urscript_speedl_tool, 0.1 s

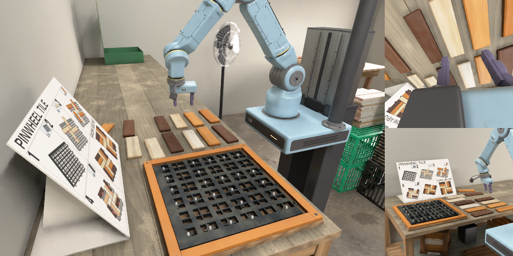R -64 340 927, -2 98 20, 99 -1 16, 56. Base. Camera 1304, 0 44 90, 100 0 0

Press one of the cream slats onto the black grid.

speedl(in_tool([-0.030, -0.037, 0.093, 0.14, 0.37, -0.38]), a=5)
rq_move(57)
set_base([0.000, 0.000, 0.00])
